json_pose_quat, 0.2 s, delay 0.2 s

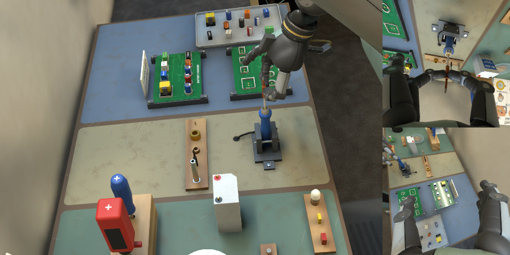R 476 -393 1140, 36 65 -67, 93 -33 17, 126, tips 0 -75 145, 23 74 147, 0 74 147, -23 74 147. L 336 -24 994, 40 -3 -91, -3 100 -4, 3, tips 0 12 129, 23 -86 141, 0 -8 130, -23 -86 141. Camera 454 727 1692, 4 -70 -72, -99 8 -13
{"right": {"position": [0.476, -0.393, 1.140], "rotation": [0.164, -0.726, -0.554, -0.373], "gripper": 0.126, "thumb": [0.000, -0.075, 0.145], "index": [0.023, 0.074, 0.147], "middle": [0.000, 0.074, 0.147], "ring": [-0.023, 0.074, 0.147]}, "left": {"position": [0.336, -0.024, 0.994], "rotation": [0.206, -0.020, 0.978, -0.019], "gripper": 0.003, "thumb": [0.000, 0.012, 0.129], "index": [0.023, -0.086, 0.141], "middle": [0.000, -0.008, 0.130], "ring": [-0.023, -0.086, 0.141]}}

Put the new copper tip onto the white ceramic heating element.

{"left": {"thumb": [0.000, 0.013, 0.129], "index": [0.023, -0.086, 0.142], "middle": [0.000, -0.009, 0.130], "ring": [-0.023, -0.085, 0.141]}}
